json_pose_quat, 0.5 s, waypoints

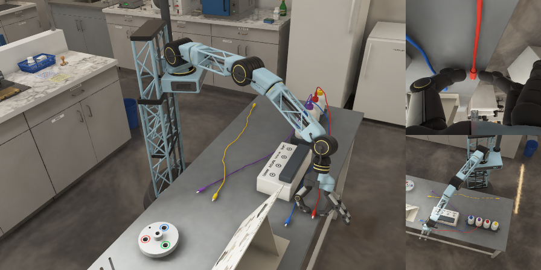R 740 -719 6, -8 -42 -91, 96 -27 4, 23, tips 0 -27 157, 30 124 157, 0 20 158, -30 124 157. Base. Camera 534 -1726 1039, -18 82 -55, 98 18 -6
{"arm": {"position": [0.740, -0.719, 0.006], "rotation": [0.147, 0.782, 0.584, -0.159], "gripper": 0.023, "thumb": [0.000, -0.027, 0.157], "index": [0.030, 0.124, 0.157], "middle": [0.000, 0.020, 0.158], "ring": [-0.030, 0.124, 0.157]}, "base": [0.000, 0.000, 0.000]}

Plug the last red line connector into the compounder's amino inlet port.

{"arm": {"position": [0.740, -0.720, -0.003], "rotation": [0.148, 0.782, 0.585, -0.160], "gripper": 0.024, "thumb": [0.000, -0.024, 0.159], "index": [0.030, 0.125, 0.157], "middle": [0.000, 0.022, 0.160], "ring": [-0.030, 0.125, 0.157]}}
